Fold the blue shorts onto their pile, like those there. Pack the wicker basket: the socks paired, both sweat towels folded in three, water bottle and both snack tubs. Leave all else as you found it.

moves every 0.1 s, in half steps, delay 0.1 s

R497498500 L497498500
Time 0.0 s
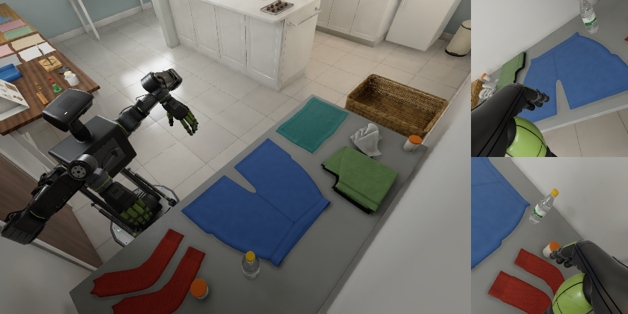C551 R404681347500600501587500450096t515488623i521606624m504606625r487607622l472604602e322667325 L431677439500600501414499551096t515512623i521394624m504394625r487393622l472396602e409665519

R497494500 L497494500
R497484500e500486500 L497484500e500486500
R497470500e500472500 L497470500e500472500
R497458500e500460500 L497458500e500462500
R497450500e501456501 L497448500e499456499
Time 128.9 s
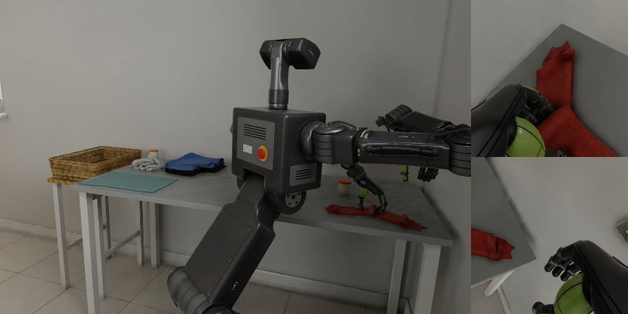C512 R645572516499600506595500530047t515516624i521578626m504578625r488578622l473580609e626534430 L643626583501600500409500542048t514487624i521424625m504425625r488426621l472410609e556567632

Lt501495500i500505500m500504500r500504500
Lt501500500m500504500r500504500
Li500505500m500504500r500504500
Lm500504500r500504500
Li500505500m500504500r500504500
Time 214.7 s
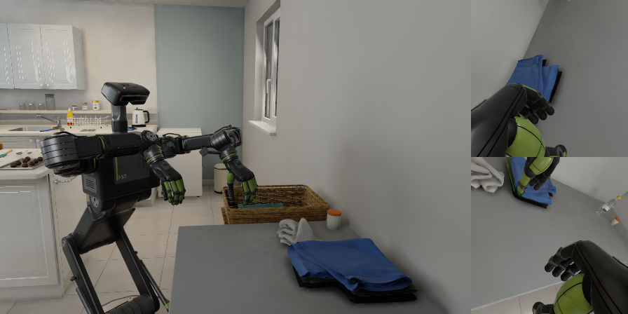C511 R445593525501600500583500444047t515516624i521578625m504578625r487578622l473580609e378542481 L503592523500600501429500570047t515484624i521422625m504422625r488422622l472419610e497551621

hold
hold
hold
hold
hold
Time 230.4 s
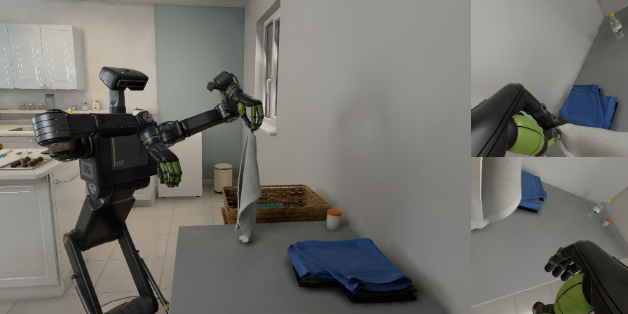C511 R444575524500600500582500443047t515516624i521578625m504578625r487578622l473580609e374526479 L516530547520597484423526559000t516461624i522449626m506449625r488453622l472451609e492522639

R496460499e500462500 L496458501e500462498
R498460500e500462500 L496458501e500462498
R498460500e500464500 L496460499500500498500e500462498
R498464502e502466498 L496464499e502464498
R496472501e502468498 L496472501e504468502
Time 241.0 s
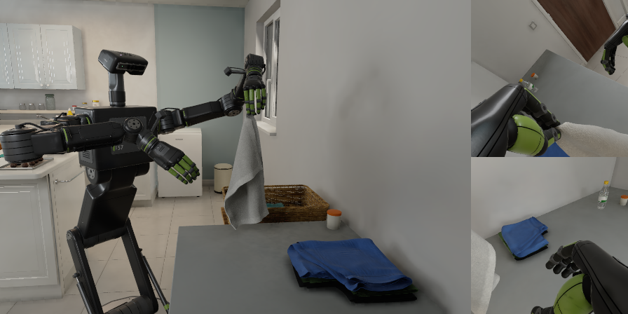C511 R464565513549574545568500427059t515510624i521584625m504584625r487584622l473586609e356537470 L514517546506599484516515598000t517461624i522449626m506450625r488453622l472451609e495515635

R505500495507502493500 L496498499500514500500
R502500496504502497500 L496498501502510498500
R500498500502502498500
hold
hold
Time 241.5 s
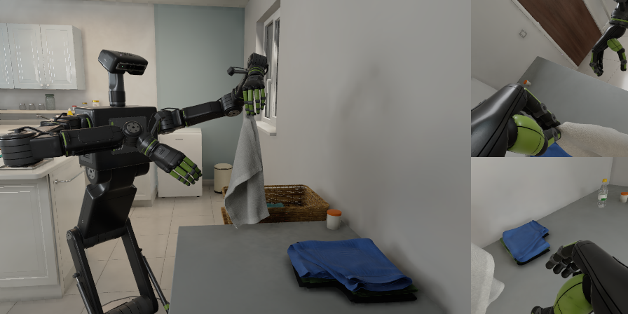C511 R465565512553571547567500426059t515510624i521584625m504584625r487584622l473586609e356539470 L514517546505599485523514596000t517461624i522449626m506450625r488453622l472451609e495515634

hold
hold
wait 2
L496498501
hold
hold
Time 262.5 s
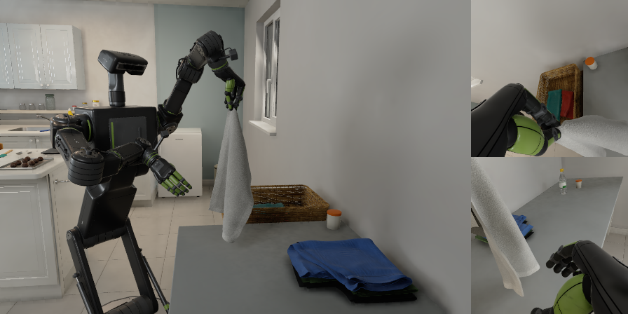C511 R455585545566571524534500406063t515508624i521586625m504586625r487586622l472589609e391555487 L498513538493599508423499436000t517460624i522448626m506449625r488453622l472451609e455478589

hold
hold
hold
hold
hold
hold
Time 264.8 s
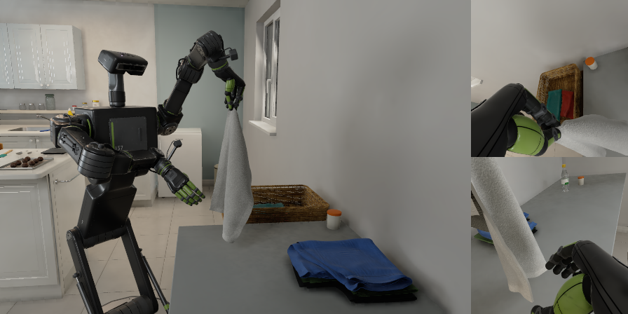C511 R469596546568570523532500405057t515511624i521583625m504583625r487584622l472586609e398553492 L498513538493599508423499436000t517460624i522448626m506449625r488453622l472451609e455479589

R531524506500502498500e520494517
R531524506e521496521
R529524508500502498500e521496521
R527522510e520494519
R523520509500502498500e518502520
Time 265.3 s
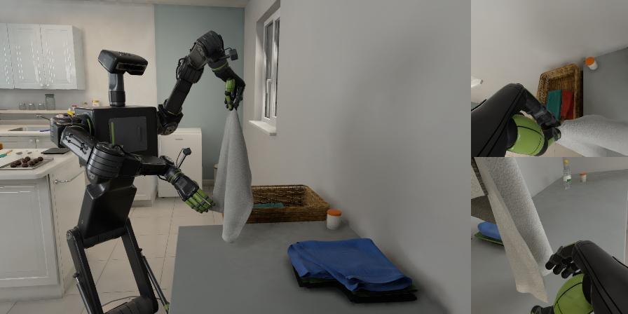C511 R478603547569569522530500405057t515511624i521583625m504583625r487584622l472586609e404552497 L498513538493599508423499436000t517460624i522448626m506449625r488453622l472451609e455478589

R515514508e512504516
R509510505e509502511
R503502504e505496505
hold
hold
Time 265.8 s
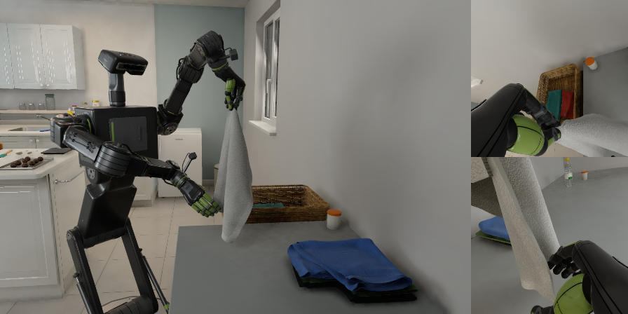C511 R481606549570568522530500404057t515511624i521583625m504583625r487584622l472586609e406552500 L498513538493599508423499436000t517460624i522448626m506449625r488453622l472451609e455478589

hold
hold
R502502502t500505500i500495500m500495500r500495500l500495500 L498498502
R503506504
R503506506t500505500i500495500m500495500r500495500l500495500
R503506506t500504500i500495500m500495500r500495500l500495500
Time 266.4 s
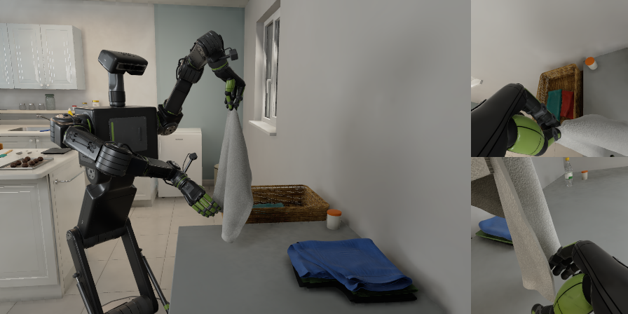C511 R482607549570568522530500404049t515515625i521578625m504579625r487579622l472581609e407553501 L498513538493599508423499436000t517460624i522448626m506449625r488453622l472451609e455478589

R505506505t500504500i500495500m500495500r500495500l500495500
R505504505t500504500i500495500m500495500r500495500l500495500
R503504504t500504500i500495500m500495500r500495500l500495500e505498507
R503504504t500504500i500495500m500495500r500495500l500495500e505498507
R502502502t500504500i500495500m500495500r500495500l500495500e503498504
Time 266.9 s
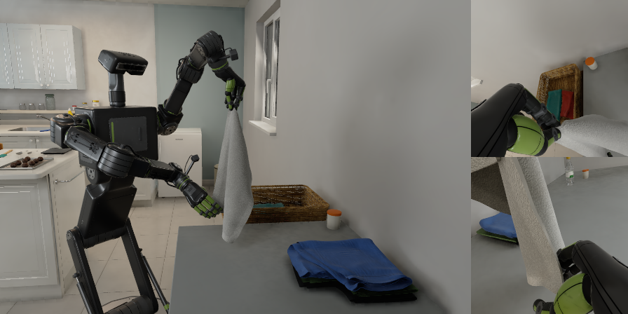C511 R484609550570568522530500404036t515520625i521571626m504571625r487572622l472573609e408553503 L498513538493599508423499436000t517460624i522448626m506449625r488453622l472451609e455478589

R500500502t500505500i500495500m500495500r500495500l500495500
Rt499505500i500494500m500495500r500495500l500495500
Rt499505500i500494500m500495500r500495500l500495500
Rt500505500i500494500m500495500r500495500l500495500
Rt500505500i500494500m500495500r500495500l500495500
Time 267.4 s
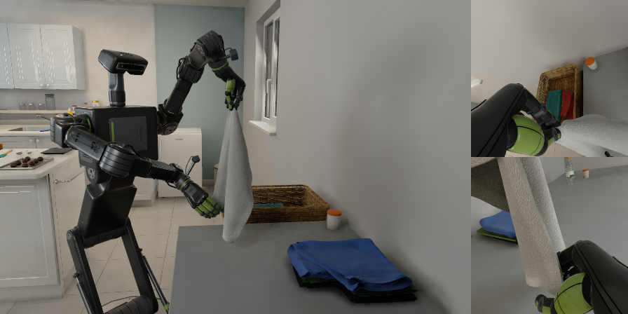C511 R484610551570568522530500404020t515527625i521562626m504563625r487564622l472565609e408553503 L498513538493599508423499436000t517460624i522448626m506449625r488453622l472451609e455478589

Rt500505500i500494500m500495500r500495500l500495500
Rt500505500i500494500m500495500r500495500l500495500
Rt500505500i500494500m500495500r500495500l500494500
Rt500505500i500494500m500495500r500495500l501494500
Rt500506500i500493499m500495500r500495500l501494500
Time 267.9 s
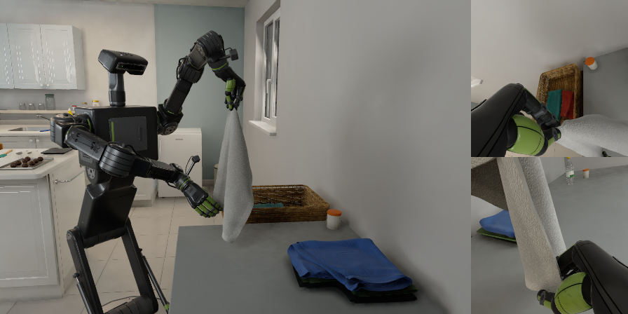C511 R484610551570568522530500404005t515535625i521553626m504556625r487556622l472557609e408553503 L498513538493599508423499436000t517460624i522448626m506449625r488453622l472451609e455478589

Rt500506500i500494498m500495500r500495500l500494500
Rt500508499m500494500r500494500l500495500
Rt500504498i500497499m500494499r500495500
Rt502523493i499490496m501494497
Rt504538483i497482491m501491494
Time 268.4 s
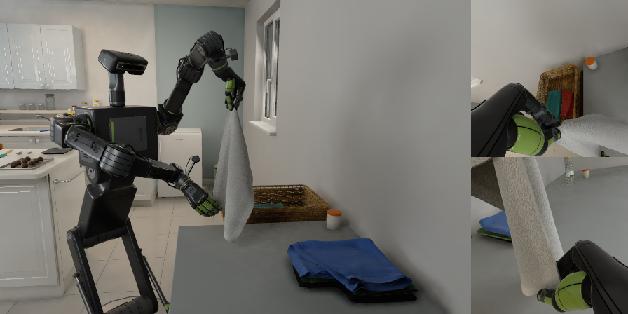C511 R484610551570568522530500404002t515533626i522550625m504550626r487548622l472549609e408553503 L498513538493599508423499436000t517460624i522448626m506449625r488453622l472451609e455478589

Rt506549473i496476487m501488492
Rt506547474
hold
hold
hold
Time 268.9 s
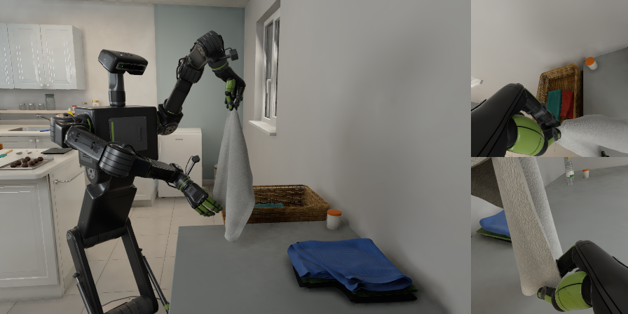C511 R484610551570568522530500404000t516537626i522552626m506552626r487547622l472549609e408553503 L498513538493599508423499436000t517460624i522448626m506449625r488453622l472451609e455478589

hold
hold
hold
hold
hold
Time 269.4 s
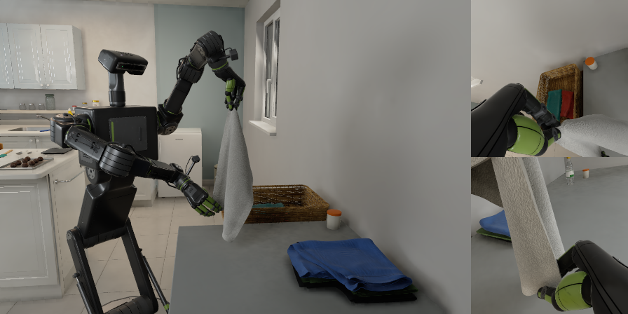C511 R484610551570568522530500404000t516537626i522552626m506552626r487547622l472549609e408553503 L498513538493599508423499436000t517460624i522448626m506449625r488453622l472451609e455478589

hold
hold
hold
hold
hold
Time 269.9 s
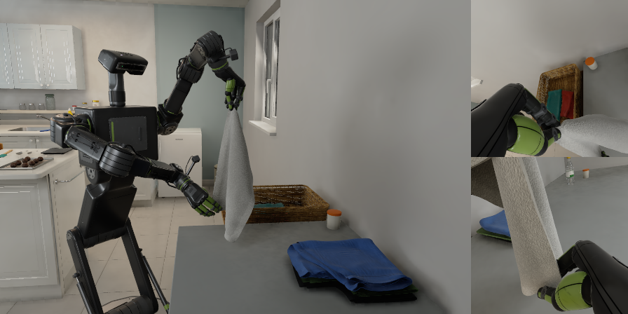C511 R484610551570568522530500404000t516537626i522552626m506552626r487547622l472549609e408553503 L498513538493599508423499436000t517460624i522448626m506449625r488453622l472451609e455478589

hold
hold
hold
hold
hold
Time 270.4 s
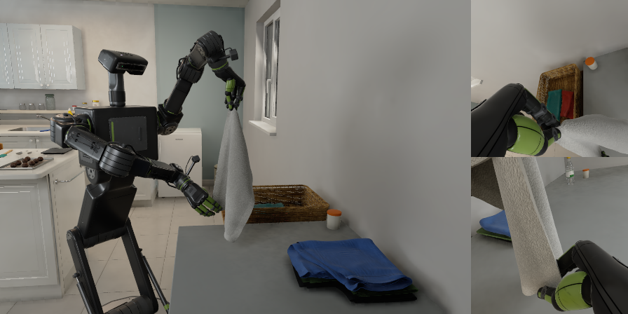C511 R484610551570568522530500404000t516537626i522552626m506552626r487547622l472549609e408553503 L498513538493599508423499436000t517460624i522448626m506449625r488453622l472451609e455478589

hold
hold
hold
hold
hold
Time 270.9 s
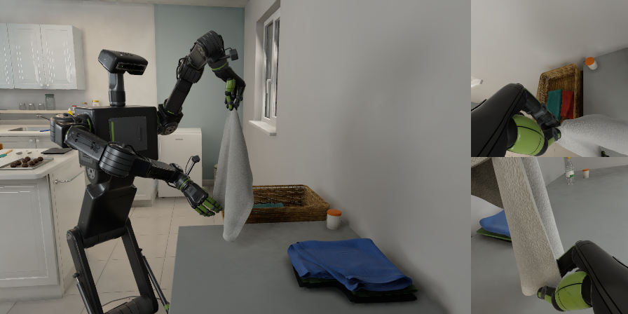C511 R484610551570568522530500404000t516537626i522552626m506552626r487547622l472549609e408553503 L498513538493599508423499436000t517460624i522448626m506449625r488453622l472451609e455478589

hold
hold
hold
R493494493500498502500 L498498504
R486490482498494504500 L499498508500498498500
R482484469495490505500 L498498512498498498500e515502512
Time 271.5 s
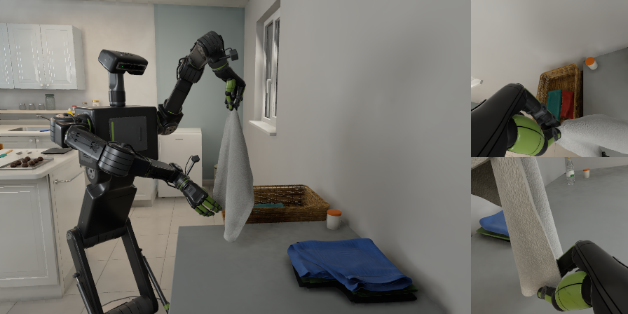C511 R483609550569569522531500405000t516537626i522552626m506552626r487547622l472549609e408552502 L499513538493599508423499436000t517460624i522448626m506449625r488453622l472451609e455478589

R477480461493488509500 L500498516e518500518
R474476450490484513500 L501498520498500498500e513496522
R475472446490482513500 L501496520496500498500
R479470445490482513500 L501496522496498498500
R485470446490482513500 L501496522
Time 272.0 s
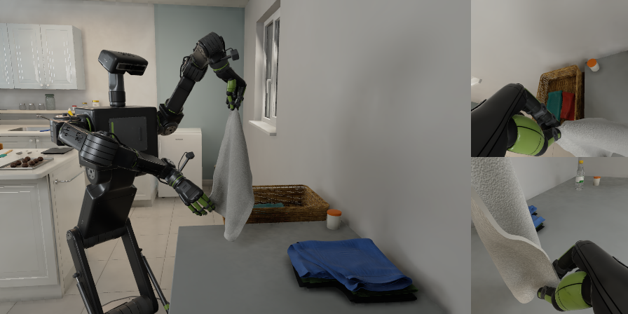C511 R477603536558578526545496411000t516537626i522552626m506551626r487547622l472549609e398539489 L500513543495600505424500435000t517460624i522448626m506449625r488453622l472451609e459476597

R493470445490482515500 L503498525498498498500e519498525
R499470445490482515500 L505498525496498498500e523500527
R505468448488484513500 L505498525496500498500
R509468449485488510500 L503498525496500498500
R515468447483488510500 L503498527496498498500
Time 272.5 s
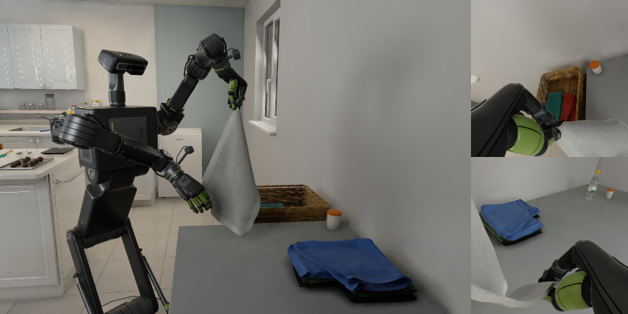C511 R477596521544586525558493419000t516537626i522552626m506551626r487547622l472549609e389526483 L501513549497600502425499434000t517460624i522448626m506449625r488453622l472451609e462474605

R519468448483488510500 L503500527497498496500
R523466448483490510500e499454510 L503500527
R527466451483490510500 L503500527498500498500
R528464451483488510500 L503500527496500498500
R528464453483488510500 L505500527496498498500
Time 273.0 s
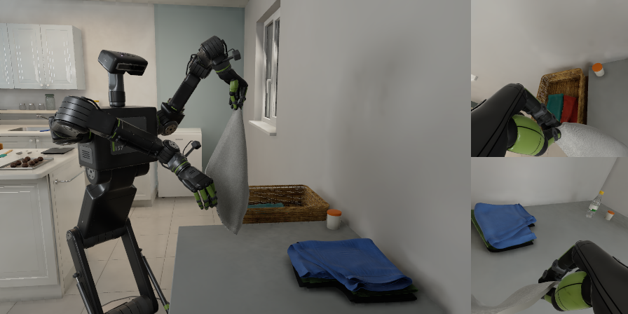C511 R483589508535592516567487427000t516537626i522552626m506551626r487547622l472549609e388516484 L503513555499600500425500434000t517460624i522448626m506449625r488453622l472451609e464473612

R528464457483488510500 L503500525497498496500
R527462459481488510500m499488493 L503500523
R527460463481490508500 L505502521496498498500
R529460463481492506500e514490514 L505504521496498498500
R531460466479492503500e513504508 L505506521
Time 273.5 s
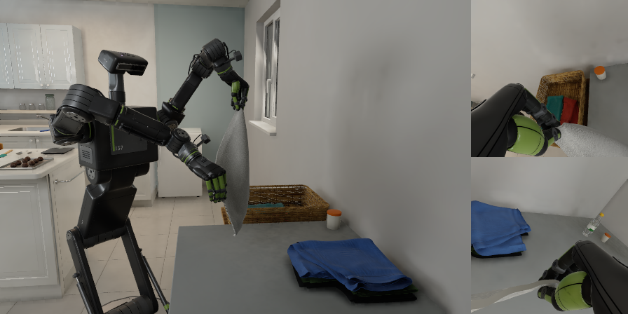C511 R492579495526597502576481438000t516537625i522552626m502549625r487547622l472549609e391508489 L505514561502600497426500433000t517460624i522448626m506449625r488453622l472451609e466472621

R531460466480492501500e514514504 L508508519498500498500
R532460468480492501500e515516506 L508512519496500498500
R534456468480492501500e521508513 L508514519
R538452473480492501500 L508516517498498498500
R537452477482492502500 L508518517499498496500
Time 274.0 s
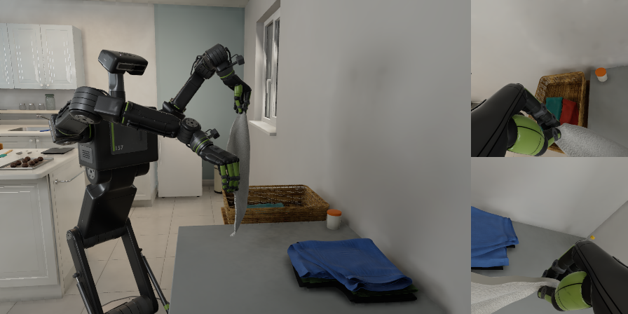C511 R502568486525596486581471448000t516537625i522552626m502549625r487547622l472549609e395510492 L508518566504600494426499432000t517460624i522448626m506449625r488453622l472451609e468473626

R537452481482492502500 L508518517497498496500
R537452483480492499500 L508518517
R536452488480492499500 L508520515496500498500e522520517
R535452492480492499500 L506522515e524522517
R535452494480492497500 L506526513496500498500
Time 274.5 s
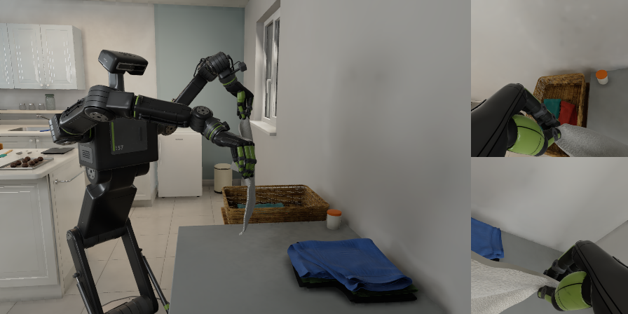C511 R513555482526592471584464460000t516537625i522552626m502549625r487547622l472549609e403509500 L511525570507599492427500432000t517460624i522448626m506449625r488453622l472451609e472476632

R533450496482492496500 L504528513497500496500
R533448496483492494500e527516526 L502532512497500496500
R533450498483492494500e529526524 L503534510497498496500e520522515
R528456500484494496500e529530526 L505534511497498496500e528530514
R524460501486494496500e529524526 L505530509496500498500
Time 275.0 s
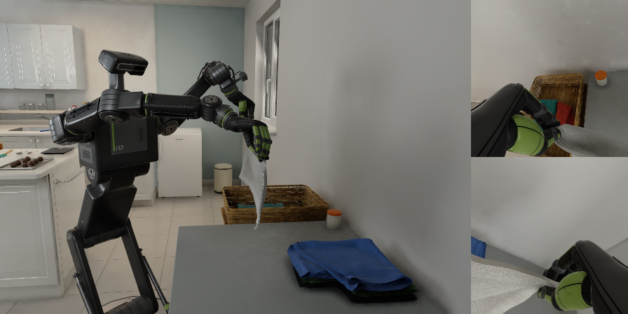C511 R523542481532585459585455473000t516537625i522552626m502549625r487547622l472549609e409513507 L513534573511599489427500432000t517460624i522448626m506449625r488453622l472451609e476481637

R518470502490496497500e523518525 L501522506
R510478501492496497500e518512520 L498514504498500498500
R502486500e512510514 L496506501
R496494499
hold
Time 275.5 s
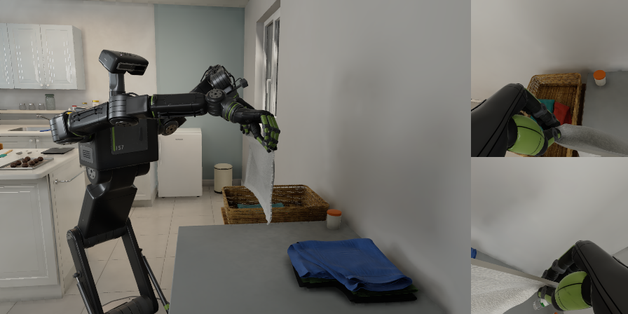C511 R527537481534582455585452478000t516537625i522552626m502549625r487547622l472549609e412515511 L514538574512598487427500432000t517460624i522448626m506449625r488453622l472451609e478483639

hold
hold
L496498501
R492496501
hold
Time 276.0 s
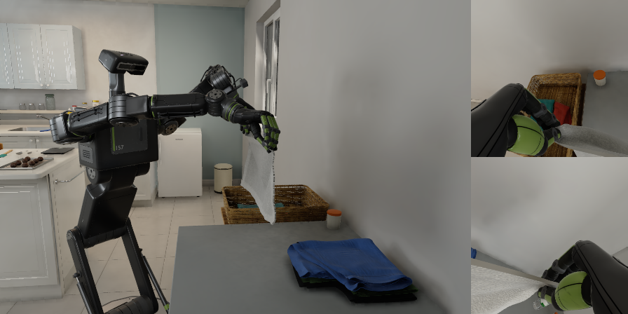C511 R527538481534582455585452478000t516537625i522552626m502549625r487547622l472549609e412515510 L514538574512598487427500432000t517460624i522448626m506449625r488453622l472451609e478483639

R492496499
hold
hold
hold
R494502501 L496500499
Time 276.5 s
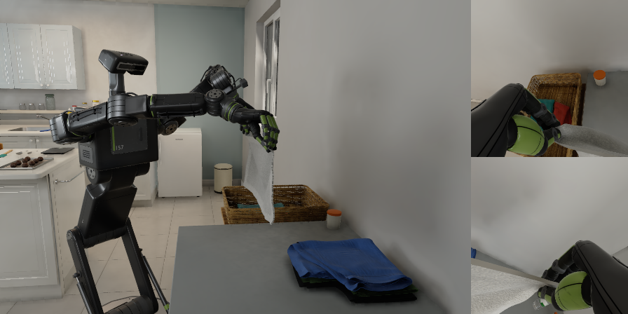C511 R527537481534582455585452478000t516537625i522552626m502549625r487547622l472549609e412515510 L514538574512598487427500432000t517460624i522448626m506449625r488453622l472451609e478483639

R494512501e505520507 L496512499e502518496
R494526499e505536507 L496528499e502536498
R494542501e505548507 L498540502e502546498
R494548501e504552502 L498548502e502548498
R494552501e504554501 L496552501e504550497
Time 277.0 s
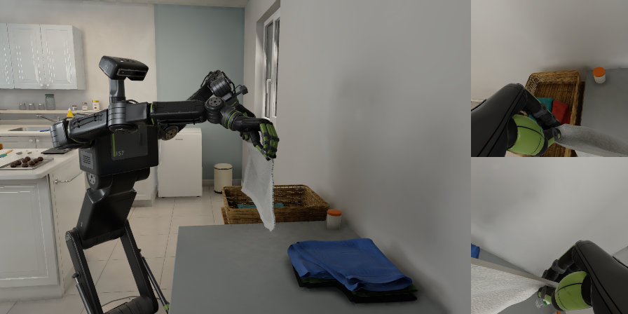C511 R526546481534582455585452478000t516537625i522552626m502549625r487547622l472549609e412523510 L514547574512598487427500432000t517460624i522448626m506449625r488453622l472451609e478492639

R494548499e504552502 L496548499e504548497
R496546499e503550504 L496544499e502546496
R496542499e503548504 L496540499e500544498
R496538501e503546504 L496538499e500544498
R494538501e503546504 L496538499e500544498
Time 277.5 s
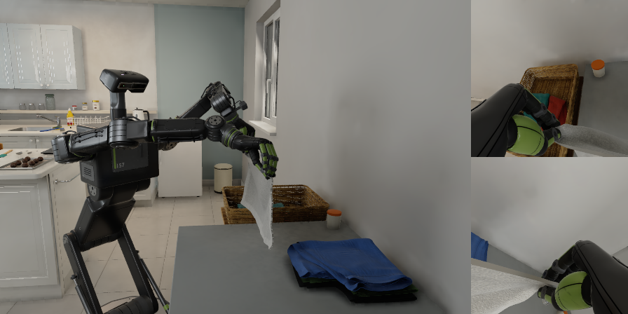C511 R527559481534582455585452478000t516537625i522552626m502549625r487547622l472549609e412535510 L514559574512598487427500432000t517460624i522448626m506449625r488453622l472451609e479504639

R494540499e503548504 L496540499e502546498
R494536499e503546504 L498536500e500544498
R496526499e505540507 L498526502e498538500
R496510499
hold
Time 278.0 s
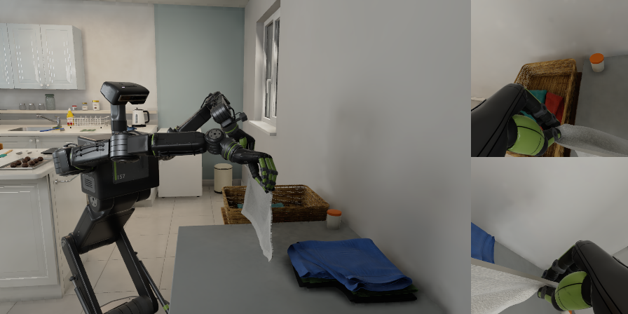C511 R526567481534582455585452478000t516537625i522552626m502549625r487547622l472549609e412545510 L514568574512598487427500432000t517460624i522448626m506449625r488453622l472451609e478513639

hold
hold
hold
hold
R496498501
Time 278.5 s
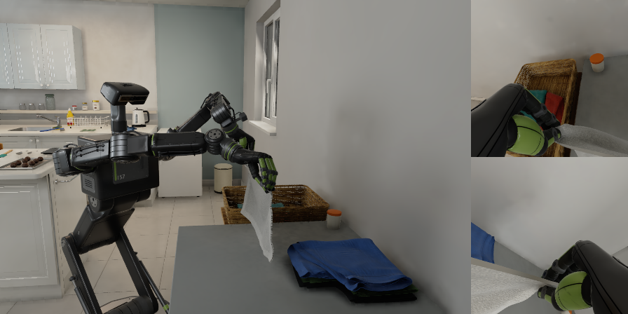C511 R526567480534582455585452478000t516537625i522552626m502549625r487547622l472549609e412545510 L514568574512598487427500432000t517460624i522448626m506449625r488453622l472451609e478513639

L496498499
hold
hold
hold
hold
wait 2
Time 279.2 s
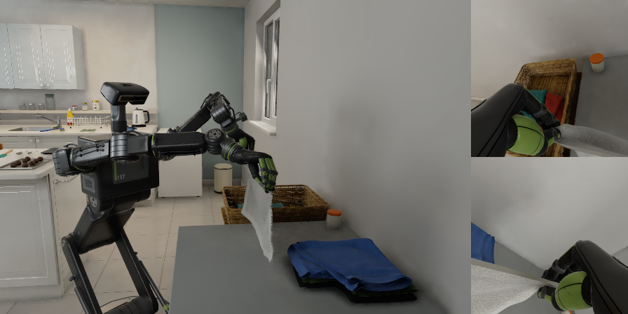C511 R526567481534582455585452478000t516537625i522552626m502549625r487547622l472549609e412545510 L514568574512598487427500432000t517460624i522448626m506449625r488453622l472451609e478513639

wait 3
R498504502 L506502503
R502510502 L518508504
R506518503498502498500e511524509 L528516504
R506522503e511532506 L532522504
R504530502e508534499 L530528504e520526499
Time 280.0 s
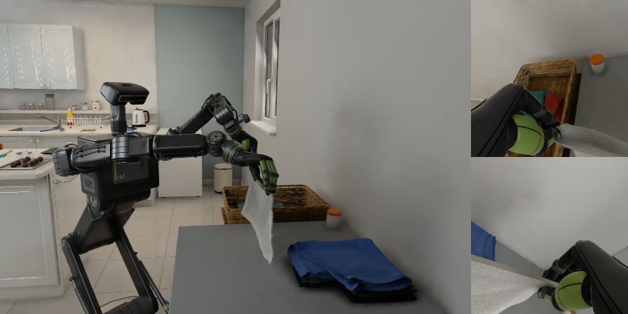C511 R528570481535582454585452478000t516537625i522552626m502549625r487547622l472549609e414549511 L519571575511598487427500432000t517460624i522448626m506449625r488453622l472451609e480516639

R500532502498500498500 L524532503e526534499
R498534502 L514532502e520528499
R494534499 L500532502502500500500
R484532498502500502500 L482534500502502500500
R476534495503500506500 L468536496
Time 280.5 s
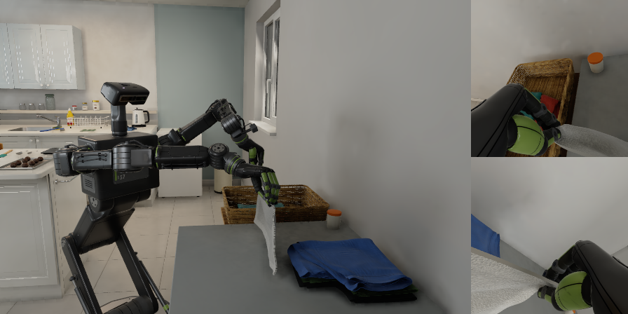C511 R529580482535581454584451478000t516537625i522552626m502549625r487547622l472549609e413554508 L523580576511599488427500432000t517460624i522448626m506449625r488453622l472451609e485522639

R471532494505498509500 L458530495502502500500
R466526496505498509500 L454524494502502502500
R462518495505498507500e478490469 L454518494502504502500
R460514495505500509500e475488473 L452512494502506502500
R456510494505500509500 L450508496502506502500
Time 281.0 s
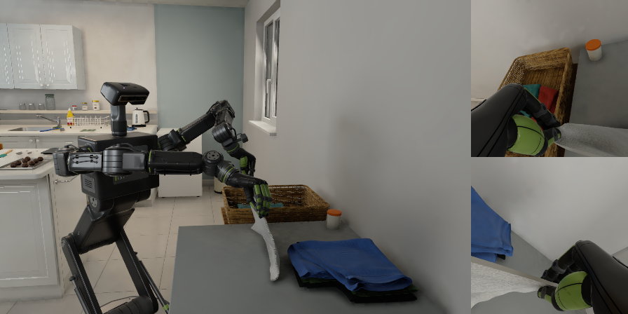C511 R522587480530585457587457477000t516537625i522552626m502549625r487547622l472549609e408553501 L514587574510599489425500434000t517460624i522448626m506449625r488453622l472451609e485522637

R452510494505498509500 L448506495502506502500
R452510494507498509500 L448508493502506500500
R453512492507500511500 L448510493504506501500
R456514494505500511500 L452512494504506502500e495490479
R458518495505500511500 L454516494501506504500
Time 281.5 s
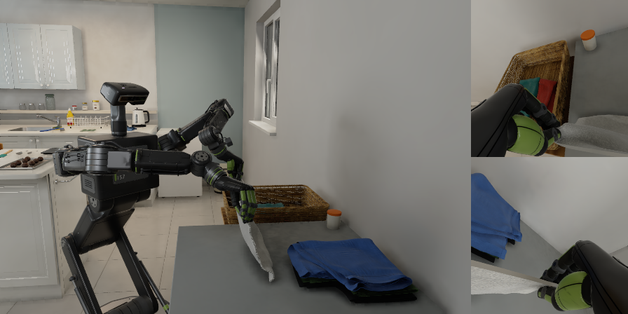C511 R509591479522590462591467476000t516537625i522552626m502549625r487547622l472549609e398551491 L499590573508599491421501438000t517460624i522448626m506449625r488453622l472451609e484520633

R460520495507500509500 L454518494502506502500
R459522493507500511500 L454522496504506502500
R459524493505500511500 L456524494504508502500
R463524493505500511500 L458526495504508502500
R463526493505500511500 L458526495504508502500
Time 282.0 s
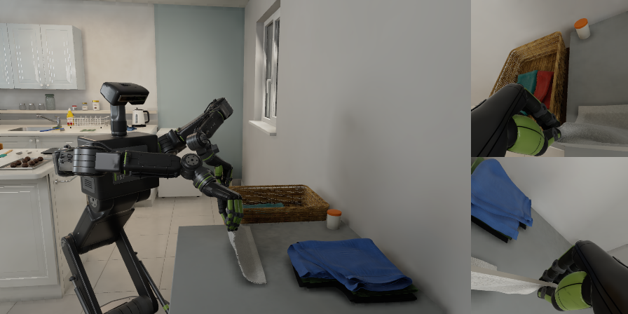C511 R498598477514593466594477474000t516537625i522552626m502549625r487547622l472549609e392551486 L488597571505600493417500443000t517460624i522448626m506449625r488453622l472451609e484520626

R462526495505500511500 L460528497502506502500
R464528495505500509500 L460530497502506502500
R466528496505498509500 L462530495502508502500
R466530496507498509500 L462530495502508500500
R466532496505500509500 L464532497502508500500
